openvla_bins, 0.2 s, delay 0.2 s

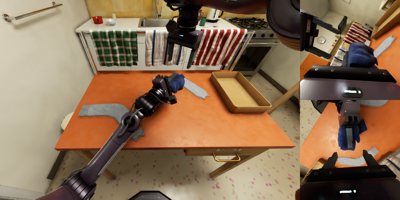R 124 -162 494, -1 69 73, -77 -47 44, 81. L 116 -107 536, 64 -64 43, 34 73 59, 6. Base. Head 0 46. Camera 1359, 0 -69 -72

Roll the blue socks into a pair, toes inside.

128 129 129 128 128 128 195 127 128 127 150 111 138 11 128 128 128 128 128
